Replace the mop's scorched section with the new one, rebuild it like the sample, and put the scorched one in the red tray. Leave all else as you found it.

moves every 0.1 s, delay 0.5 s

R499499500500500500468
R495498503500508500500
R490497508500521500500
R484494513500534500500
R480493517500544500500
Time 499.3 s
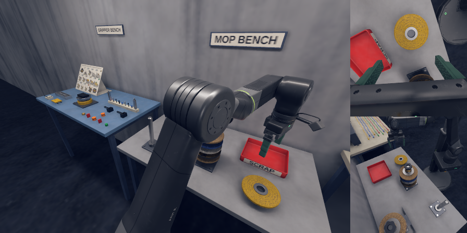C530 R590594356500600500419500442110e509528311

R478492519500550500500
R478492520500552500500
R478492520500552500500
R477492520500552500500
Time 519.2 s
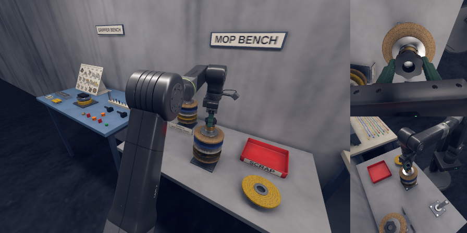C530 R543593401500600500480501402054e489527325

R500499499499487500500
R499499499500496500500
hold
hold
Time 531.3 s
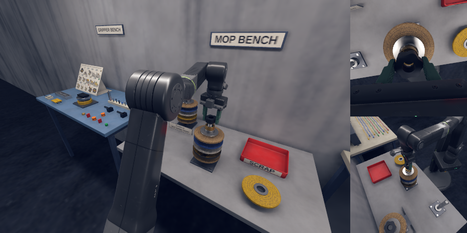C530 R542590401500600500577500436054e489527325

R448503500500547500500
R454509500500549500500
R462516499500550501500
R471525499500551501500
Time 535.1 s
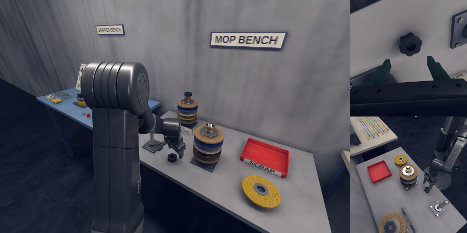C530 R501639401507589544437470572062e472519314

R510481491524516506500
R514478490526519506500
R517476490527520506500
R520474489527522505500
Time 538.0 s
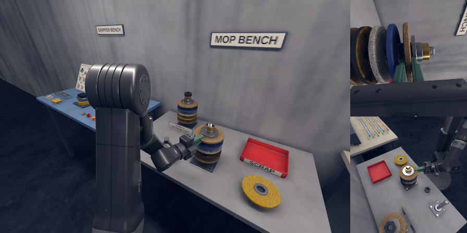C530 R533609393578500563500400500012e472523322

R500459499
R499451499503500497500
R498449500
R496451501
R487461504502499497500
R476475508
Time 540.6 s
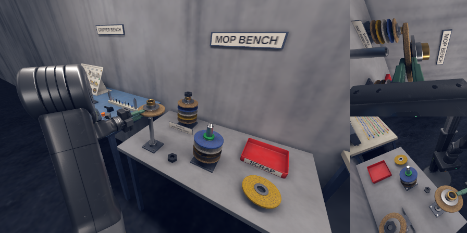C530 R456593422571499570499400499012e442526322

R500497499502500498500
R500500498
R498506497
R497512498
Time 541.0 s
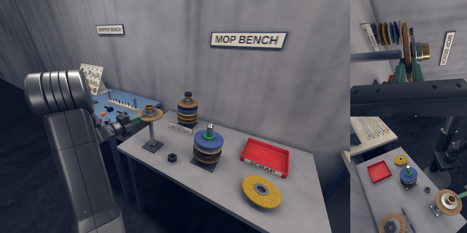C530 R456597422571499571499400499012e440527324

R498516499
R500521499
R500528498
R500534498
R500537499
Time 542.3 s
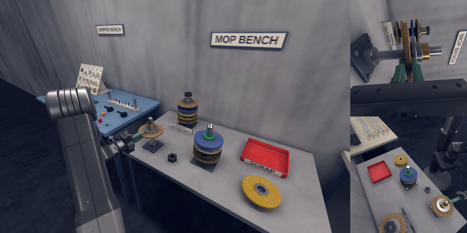C530 R455629422571498571499400499012e429546344

R500503499499500502500
R500503499500500501500
R500503499499500501522
R500503499499500501500
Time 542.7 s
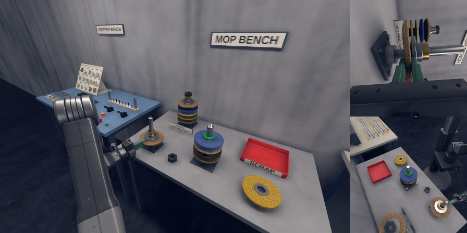C530 R455640422571502571501400502012e427551348

hold
hold
hold
hold
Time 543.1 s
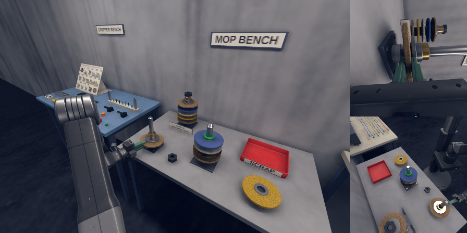C530 R455643422570508570506400506012e428550347

hold
hold
hold
hold
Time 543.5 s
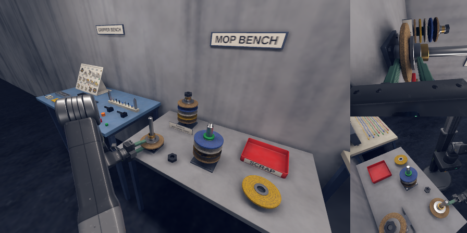C530 R455643422570509570506400506034e428550348

R501500499
hold
R501499500
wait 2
R491498489
R482496479500500500487
R481494473
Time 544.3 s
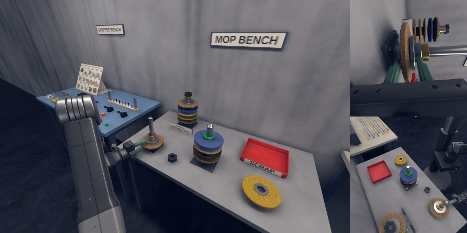C530 R455643422570509570506400506034e428551348

R490492472
R510489475501501499500
R531487478501502499500
R544485481501503499500
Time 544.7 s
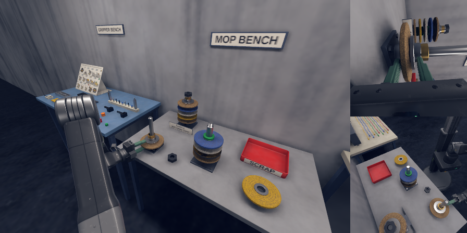C530 R454643421571509570506400506034e427550347

R547483482501502499500
R548484481501502499500
R548484481501502498500
R548484481501503498500
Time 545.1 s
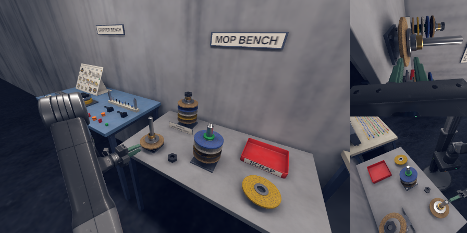C530 R453639409571508570505400506021e426544341

R548484481502503499500
R548484481502502499500
R548483481501502499500
R548483480501502499500
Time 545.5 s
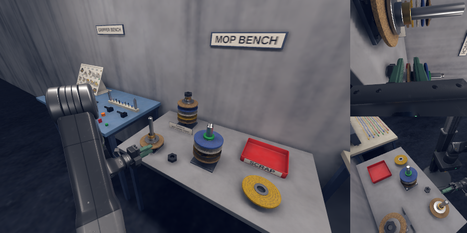C530 R470633402573506568505400504021e435538338

R547484480501502498500
R547485482501503498500
R546485486
R538489495501501499500
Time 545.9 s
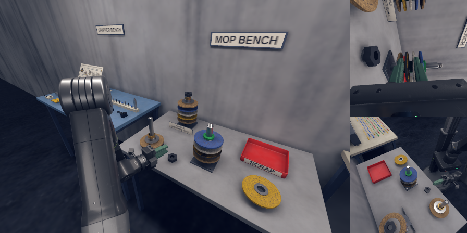C530 R491627394575503566503400502021e447532335

R527495503501501499500
R513498505
hold
hold
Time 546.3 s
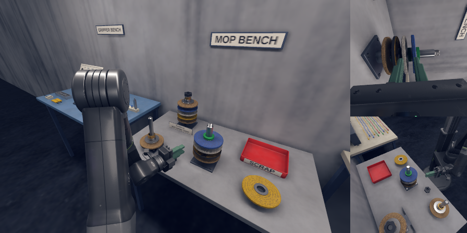C530 R512620386577501564501400501021e460527330

hold
hold
hold
hold
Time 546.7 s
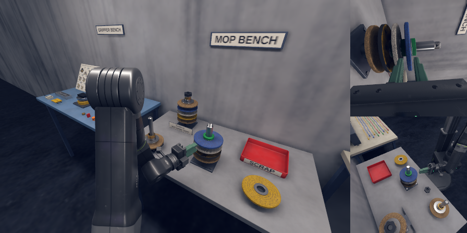C530 R525617386578500563500400500021e468526328

R499500500
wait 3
R508499506
R517499514
R520499515
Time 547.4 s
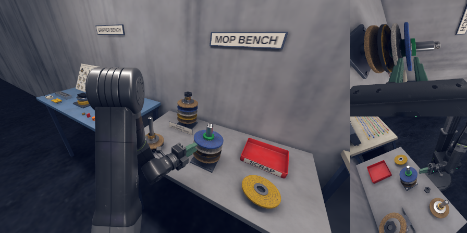C530 R524617386578500563500400500021e468526329

R517499513500500500479
R510499507
R504499503
hold
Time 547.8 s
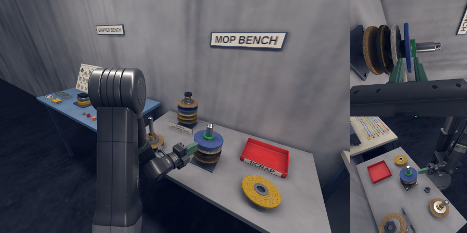C530 R528617389578500563500400500021e470527330

hold
hold
hold
R500489499
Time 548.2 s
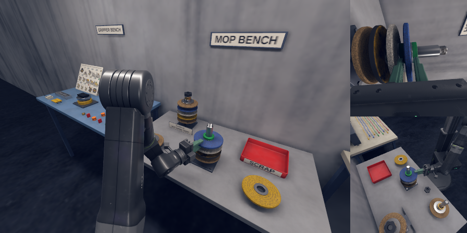C530 R533617393578500563500400500012e473528331

R500476499
R500463499
R499456499
R499452499
R499452499
R498454500
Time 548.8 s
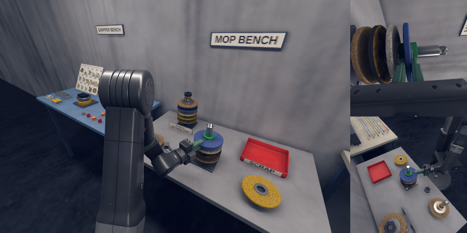C530 R533616393578500563500400501012e473527329

R494458502501499499500
R483470506
R471483510501499499500
R460494514501498499500
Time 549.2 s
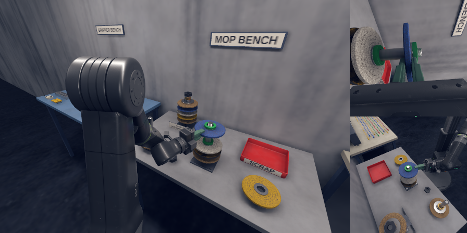C530 R533598393578500563500400501012e471518310

R453499517
R450502518500498500500
R450503518500498500500
R451502517501497499500
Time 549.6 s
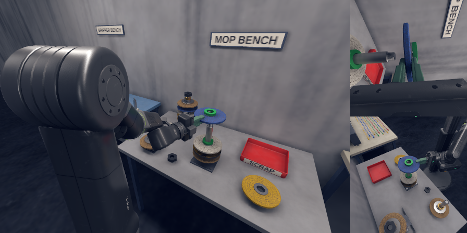C530 R530581395577500563500400500012e468513295

R451502518
R451502518500498500500
R450503518500498500500
R451502517501497500500
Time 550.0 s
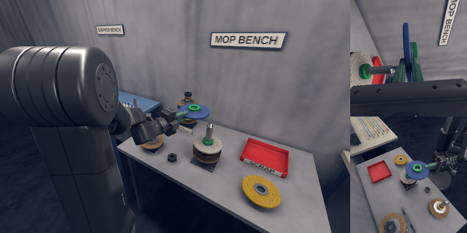C530 R511581402576500565500400500012e464514297

R451502517
R452504517500498499500
R453508517500498499500
R462517513501498500500
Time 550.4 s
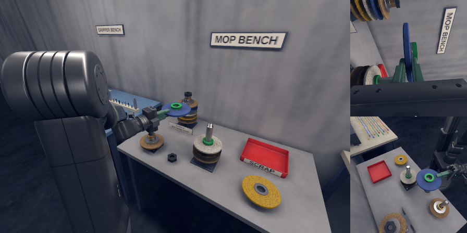C530 R487582411574500567500400500012e456517306

R472526509501498500500
R485527505
R494522501
R500512499
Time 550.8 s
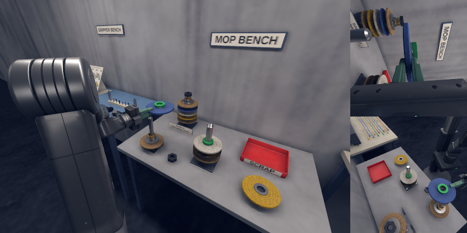C530 R468584418572500569500400500012e450520312

hold
hold
hold
hold
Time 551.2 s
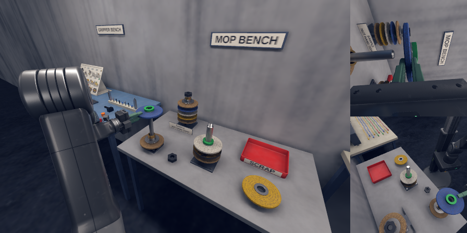C530 R455594422571500571500400500012e442526322

hold
R501498499
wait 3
R501506499
R501513499
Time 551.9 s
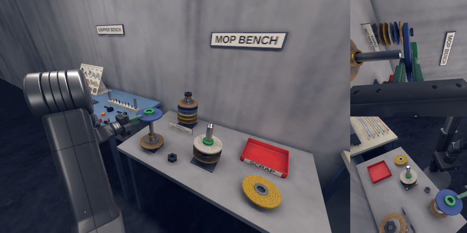C530 R455597422571500571500400500012e440527324

R501517499
R500519499
R500525499
R500532499
R500536499
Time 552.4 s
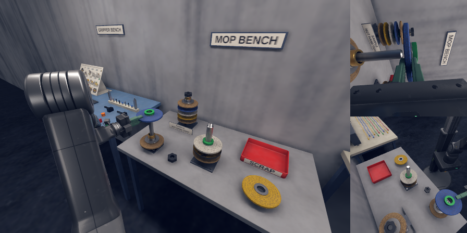C530 R455599422571500571500400500012e440527324

R501536499
R501532499
R500526499
R500517499
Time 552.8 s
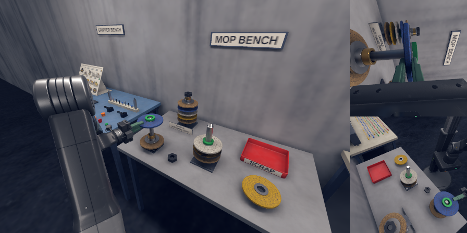C530 R455610422571500571500400500012e437532330

R500509499500500500510
R500504498
R500502499
hold
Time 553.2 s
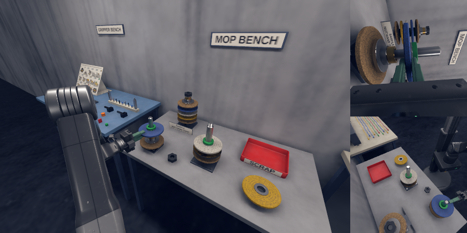C530 R455626422571500571500400500012e431542341

hold
hold
hold
hold
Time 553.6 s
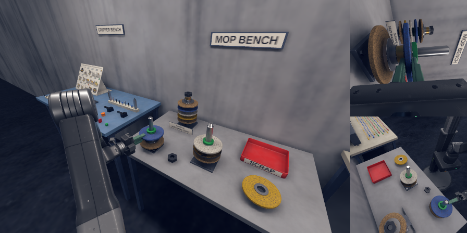C530 R455629422571500571500400500022e430544343

R491500490
R483500480
R481499473
R488498472
R509498474500501500500
R530497478500502500500
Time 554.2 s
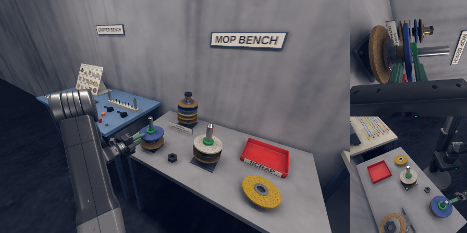C530 R454629421571500571500400500022e429544342

R543496481500502500500
R547497481500502500500
R549497481500503500500
R549497481500503500500
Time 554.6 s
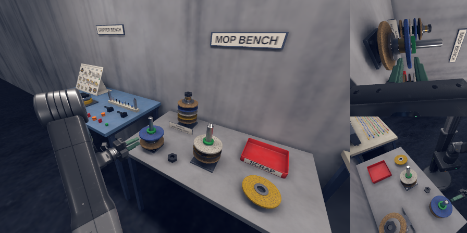C530 R451629410571500571500400500022e426542337

R549496481500502500500
R549496480500502500500
R548497480500502500500
R548497481500502500500
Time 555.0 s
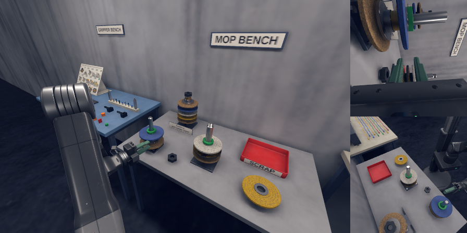C530 R467628403573500569500400500022e432538337

R548497480500503500500
R548496480500503500500
R548496482
R547497486500502500500
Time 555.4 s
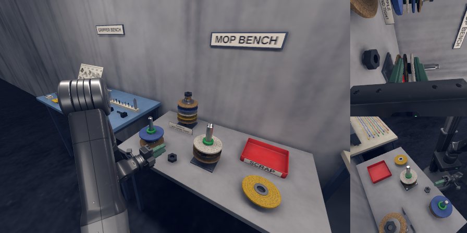C530 R489627395575500567500400500022e443535337

R538498495
R526499503
R513499504
hold
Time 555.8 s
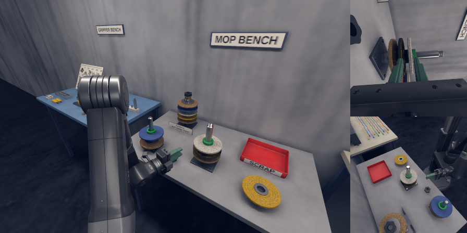C530 R510626387577500564500400500022e456532338

hold
hold
hold
hold
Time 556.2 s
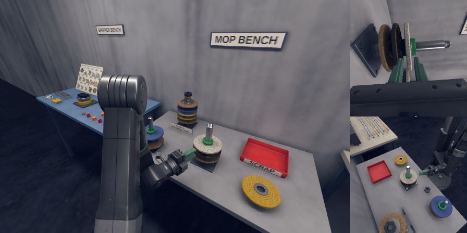C530 R524625386577500563500400500022e468532338

R499500500
R498500500
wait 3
R509499507
R518499514
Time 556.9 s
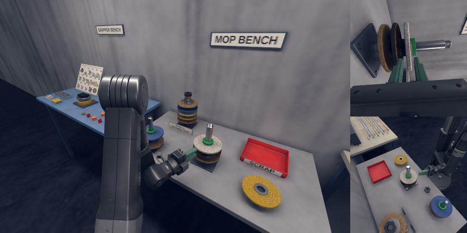C530 R525625386578500563500400500022e468532338

R520499515
R516499512501500500478
R510499507
R504499503
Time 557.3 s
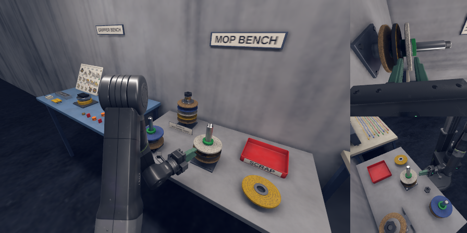C530 R526625388577500563500400500022e469532338

R501499500
hold
hold
hold
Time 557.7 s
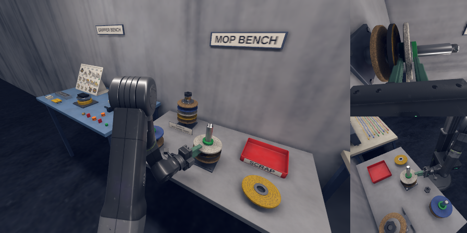C530 R533625393578500563500400500016e474534339

hold
R500488499
R500475499
R500460499
R500453500
R500448499
R500448500
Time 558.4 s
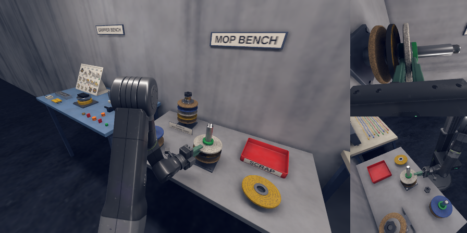C530 R533625393578500563500400500012e474532338

R500448500
R499449500
R492456502
R483467505
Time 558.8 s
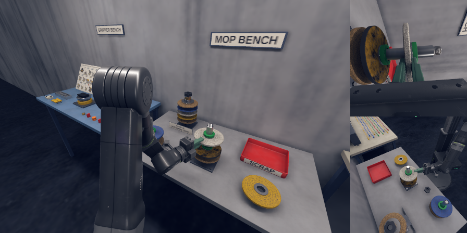C530 R533611393578501563501400500012e472524323

R469482511501499499500
R457494516501498499500
R450501518500497499500
R448503519
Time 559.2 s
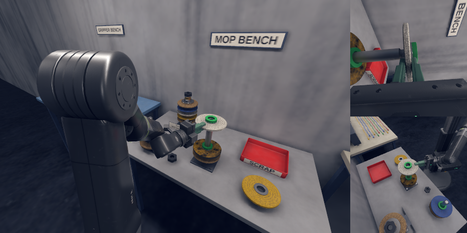C530 R533586394578500563500400500012e469514297

R447502519501498500500
R447502519501497500500
R447502519
R448503519500498499500
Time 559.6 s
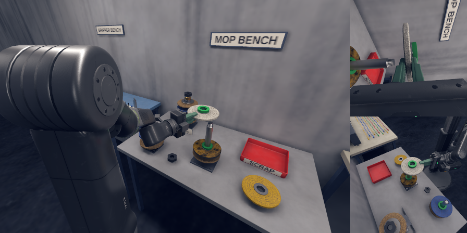C530 R521580398577500564500400499012e466513295

R448503519500497499500
R448503518
R448504518501498500500
R450507518501497500500
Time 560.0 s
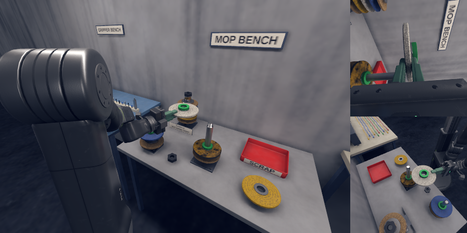C530 R498581406575500566500400500012e461515300

R458516515
R468526511
R481528506500499499500
R493523502
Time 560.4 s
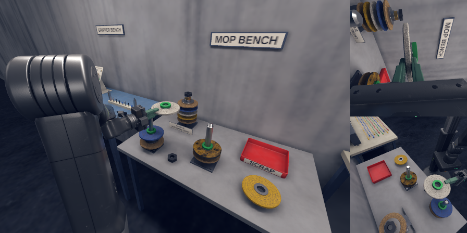C530 R475583415573500568500400500012e453518309

R500512499
hold
hold
R500499499
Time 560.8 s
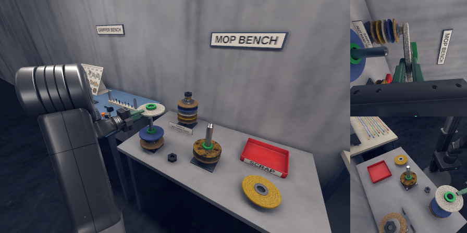C530 R456592422571500570500400500012e442526321

hold
hold
hold
R501499498
